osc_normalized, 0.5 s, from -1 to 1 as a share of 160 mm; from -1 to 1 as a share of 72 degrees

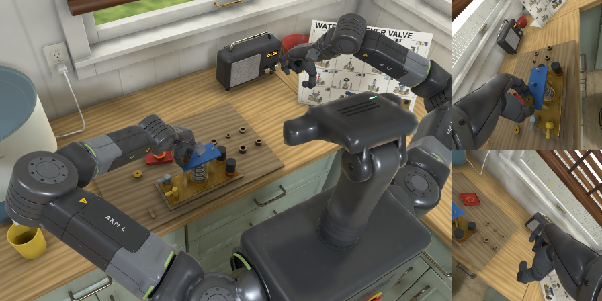R 458 -291 304, 0 0 -100, 98 21 0, 31, tips 16 15 107, 16 78 108, 6 44 74, -10 40 66, -21 39 60. L 467 57 150, 0 0 -100, -64 77 -1, 19, tips 17 -29 124, 24 -64 125, 6 -62 125, -10 -43 56, -22 -42 51. Base. Camera -178 337 994, 55 -36 -75, -50 -87 5

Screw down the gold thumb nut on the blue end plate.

[-0.002, -0.001, 0.000, 0.000, 0.000, 0.000, 0.36, 0.000, 0.000, 0.000, 0.000, 0.000, 0.000, 0.000, 0.000, 0.000, 0.000, 0.000, 0.000, 0.000, 0.000, 0.000, -0.006, 0.002, -0.008, 0.012, 0.002, 0.163, 0.90, 0.006, 0.123, 0.047, 0.006, -0.061, 0.019, 0.003, -0.046, 0.020, 0.000, 0.000, 0.000, 0.000, 0.000, 0.000, 0.000, 0.000, 0.000]
